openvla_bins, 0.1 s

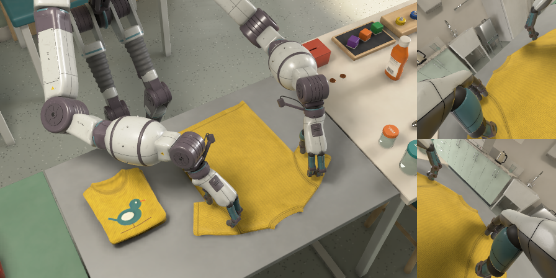R 39 217 1594, -1 62 79, 74 53 -41, 73, tips 22 11 154, 30 105 155, 6 105 155. L 329 71 1710, 0 60 80, -23 -78 58, 71, tips 21 -14 153, 30 -105 155, 6 -104 155. Base. Camera 1432, -1 -62 -78

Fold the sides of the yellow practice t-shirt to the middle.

126 129 127 127 122 119 153 128 130 128 127 127 128 128 128 128 130 127 128 127 134 136 153 128 129 128 128 129 128 128 128 128 128 128 128
